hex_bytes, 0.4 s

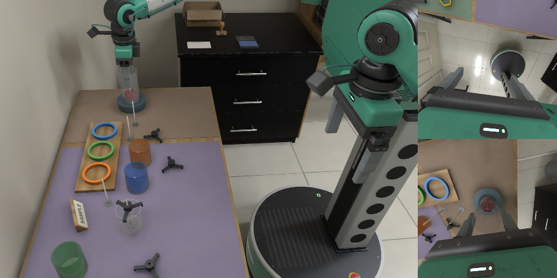R -237 583 955, -1 100 0, -10 0 99, 58. L 244 382 418, 0 100 0, -10 0 99, 110. Camera 1549, 2 66 75, 100 -4 0

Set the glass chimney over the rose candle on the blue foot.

7FE7FD859800800800814800800800800800800000
